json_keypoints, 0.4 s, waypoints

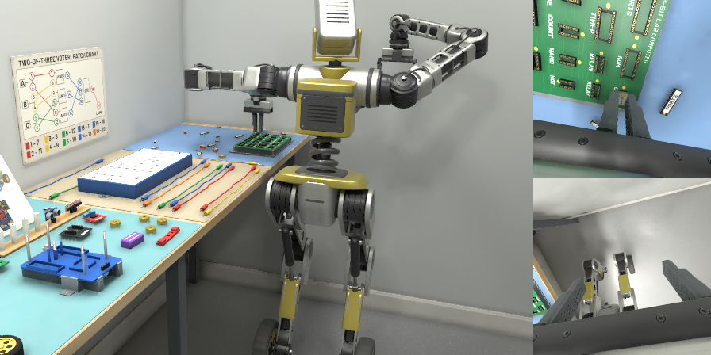R 354 -171 266, 0 -1 -100, 0 -100 1, 110. L 339 357 41, 0 0 -100, 2 100 0, 11. Base. Camera -1748 -332 536, 91 28 -30, 30 -95 2
{"right": {"points": [354.3, -169.9, 386.5, 354.3, -105.9, 265.9, 354.3, -235.9, 267.0]}, "left": {"points": [338.4, 357.1, 161.3, 339.1, 372.4, 41.3, 338.6, 341.3, 41.3]}, "base": [0.0, 0.0, 0.000]}

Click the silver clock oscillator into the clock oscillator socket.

{"right": {"points": [354.2, -169.8, 386.3, 354.3, -105.8, 265.7, 354.3, -235.8, 266.8]}, "left": {"points": [338.5, 358.1, 162.3, 339.3, 379.5, 42.3, 338.6, 336.1, 42.4]}, "base": [-0.1, 0.0, 0.000]}
